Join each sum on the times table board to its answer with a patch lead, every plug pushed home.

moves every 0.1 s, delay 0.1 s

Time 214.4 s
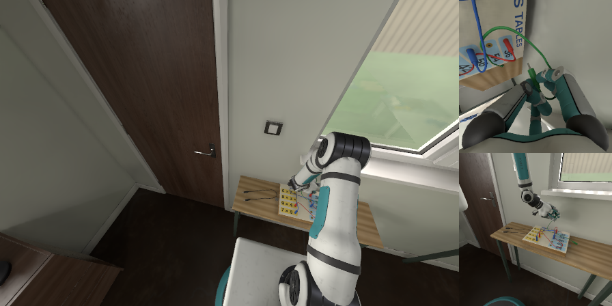C547 R635710375569564533561424522035t500527600i511500642m514520646r486520647l488499643e580574320

R499493498
R500496499
hold
hold
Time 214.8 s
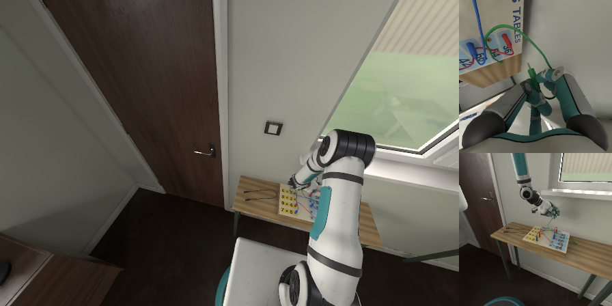C547 R635708375569564533561424522035t500528600i511500642m514520646r486520647l488499643e580572319

hold
R493500499497497495500
R486501500495493491500
R480504500496490493500
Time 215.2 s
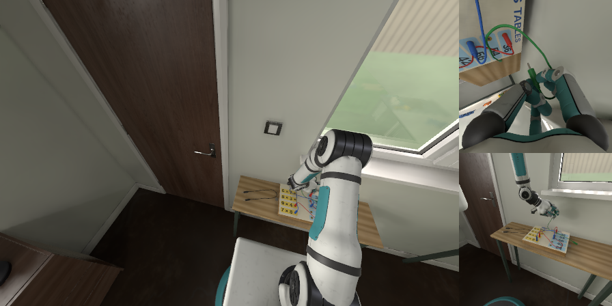C547 R632708375571561534555421528035t500527600i511500642m514520646r486520647l488499643e577574321

R478506499499489498500
R478511498500489500500
R478516498500488500500
R480520499500489500500
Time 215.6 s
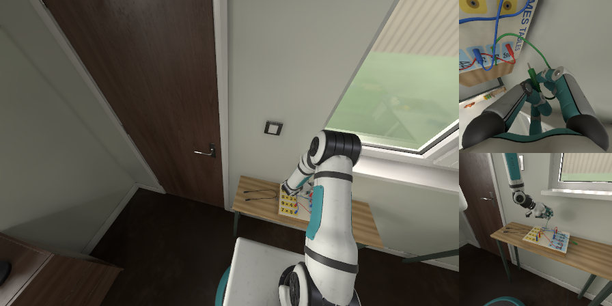C547 R622713376566560545547420537035t500528600i511500642m514520646r486520647l488499643e574576324

R484522499500490500500
R489523499501491500500
R493521499501493500500
R497515498500495500500
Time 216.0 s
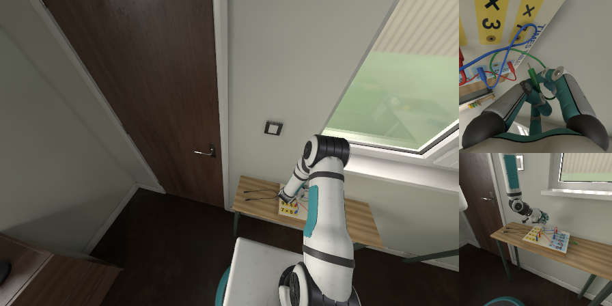C547 R616723376560560553542420543035t500528600i511500642m514520646r486520647l488499643e575585327

R499510499500497501500
R500506499500498501500
hold
hold
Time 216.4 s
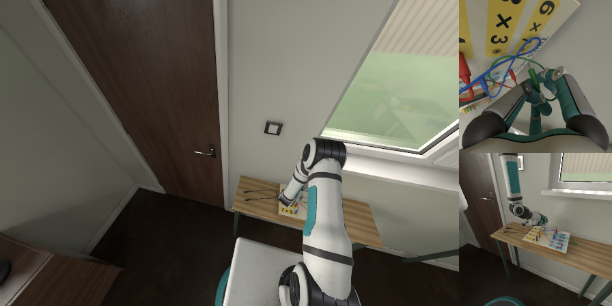C547 R616726376558560555541420544035t500528600i511500642m514520646r486520647l488499643e576587328

hold
R501502501500507500500
R500504503500514500500
R499507504500516500500
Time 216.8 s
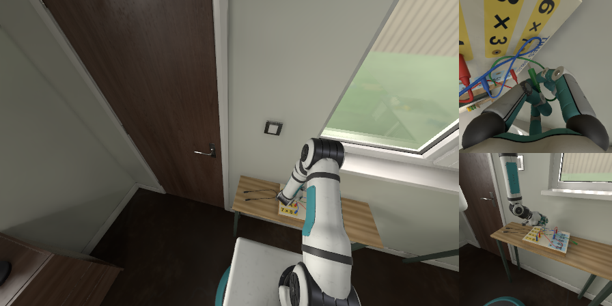C547 R616727377563560549545420540035t500528600i511500642m514520646r486520647l488499643e573589329

R499508504500516500500
R500509503500516500500
R501509503500514500500
R503509501500511500500
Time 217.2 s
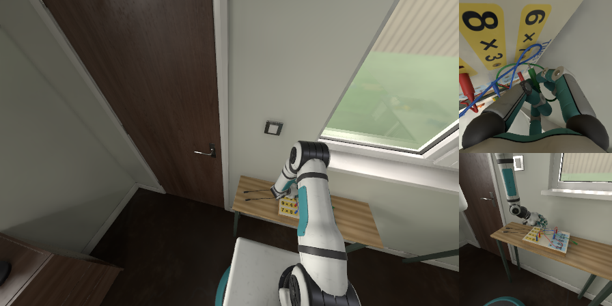C547 R616731378573560533553420529035t500527600i511500642m514520646r486520647l488499643e567595332

R504507499500508500500
R506504496
R509501494
R511500491500501500500
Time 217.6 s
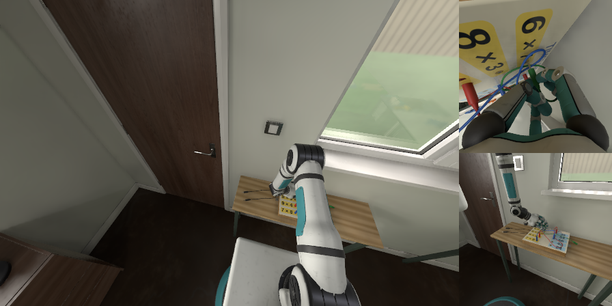C547 R619734377575560528555420525035t500528600i511500642m514520646r486520647l488499643e568598333

R511499491
R510499494
R507499496
R502499497
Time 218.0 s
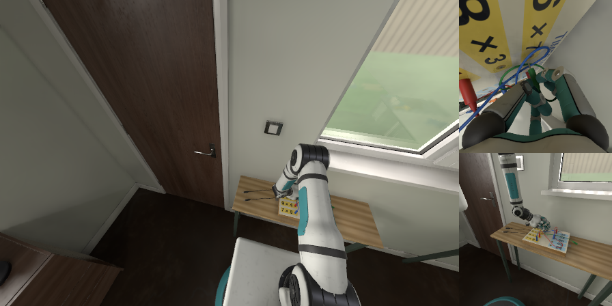C547 R622734374575560527555420525035t500528600i511500642m514520646r486520647l488499643e571597332

R498499499
R494498503
R490498505
R490498505
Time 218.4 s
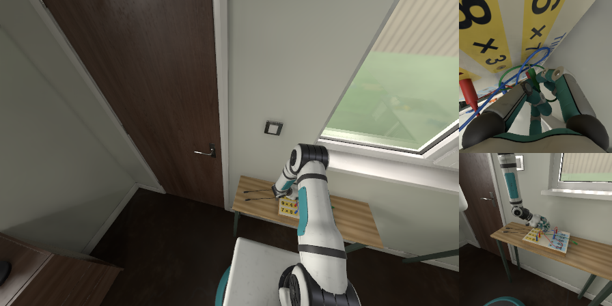C547 R620734376575560527555420525035t500528600i511500642m514520646r486520647l488499643e569597332

R492499503
R496499501
hold
hold
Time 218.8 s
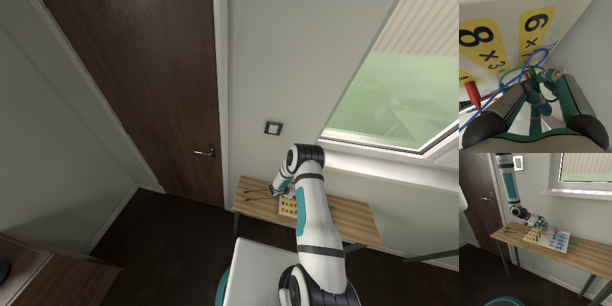C547 R618733377575560527555420525035t500528600i511500642m514520646r486520647l488499643e567597333

R499499500498498500500
R499499500496496500500
hold
R501500499
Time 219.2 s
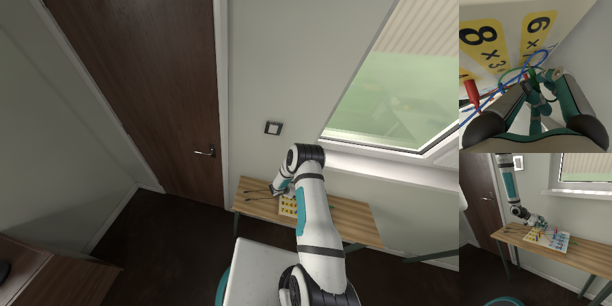C547 R617733377574561527554421530035t500527600i511500642m514520646r486520647l488499643e567597333

hold
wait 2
R501500499
hold
R501501498
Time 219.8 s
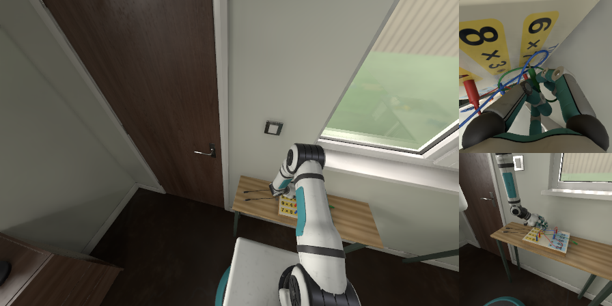C547 R617734377574561527554421529035t500528600i511500642m514520646r486520647l488499643e567597333

R501502498
R501503499
R501503499
R501503498
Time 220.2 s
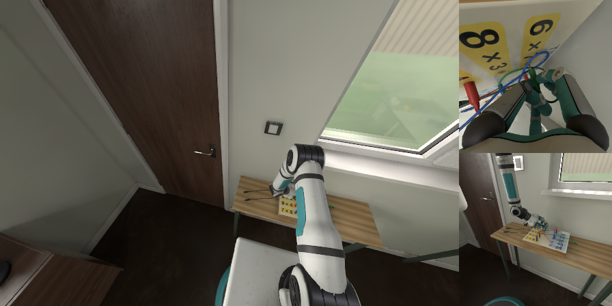C547 R618735377574561528554421529035t500528600i511501641m514520646r486520647l488500643e567598333

R501503498
hold
hold
R500503498
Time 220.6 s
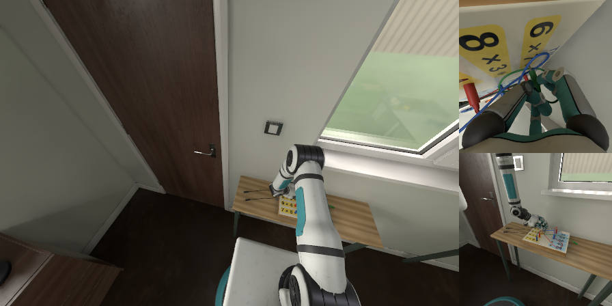C547 R618735377574561528554421529035t500528600i510502641m514520646r486520647l488501642e567598333

R500505498
R500505497
R499506497
R499507498
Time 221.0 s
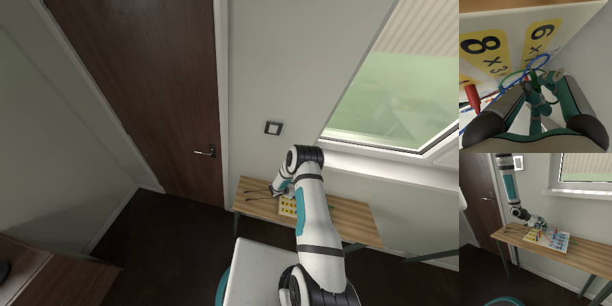C547 R617736377575561528554421529035t500528600i510505640m514520646r486520647l488503642e567599334

R500507498
R500507498
R500507497
R500506498
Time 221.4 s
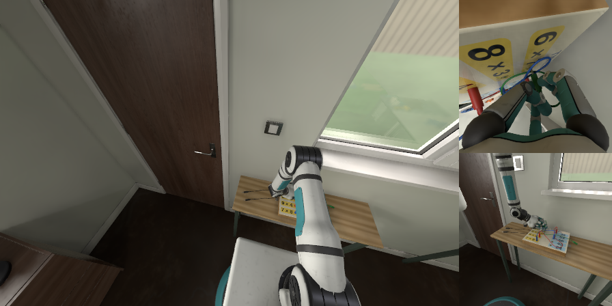C547 R617737377575561528554421529035t500527600i510505640m514520646r486520647l488503642e567601334

hold
R502498498
R503494499
R502495499
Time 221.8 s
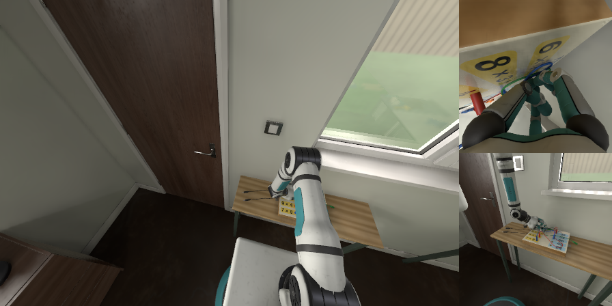C547 R617738377574561528554421529035t500528600i505501638m514520646r486520647l494499640e567601333

hold
hold
R501493499
R501487499500500501500
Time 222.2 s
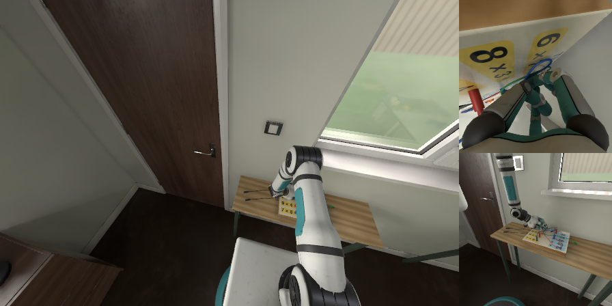C547 R617737377574561527554421530035t500528600i505501638m514520646r486520647l494499640e567600333

R500484498500500504500
R498485497500501508500
R498485498500501510500
R499484498499501510500
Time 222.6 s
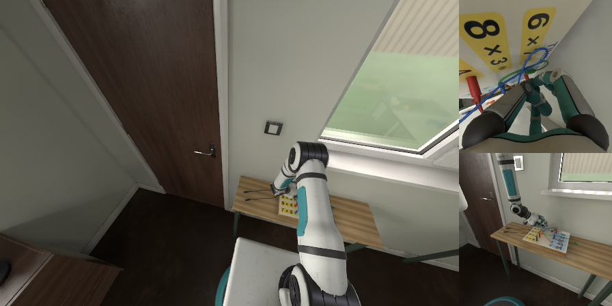C547 R616731376569567527560426529035t500528600i505501638m514520646r486520647l494499640e569590330

R499484498499500510500
R499485498500500510500
R500491498500501507500
R501496499
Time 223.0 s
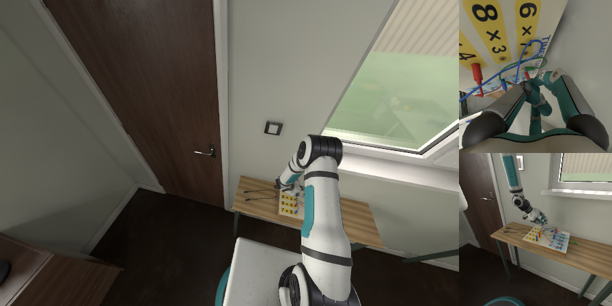C547 R615725376560576526570435529035t500528600i505501638m514520646r486520647l494499640e571581326

R500498500
hold
hold
hold
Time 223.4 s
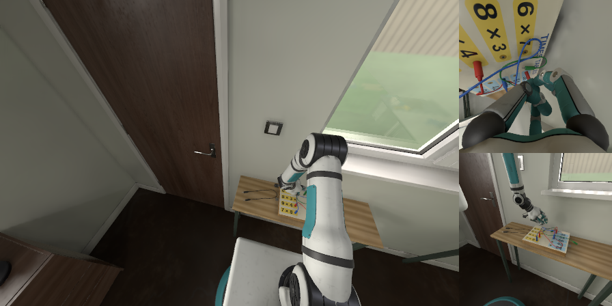C547 R615725376559577526571436529035t500528600i505501638m514520646r486520647l494499640e571581326

Ri512494507m497495501r503495500l489495505
hold
Ri512494506l489496504
Ri511496504l489497504
Rm499499499
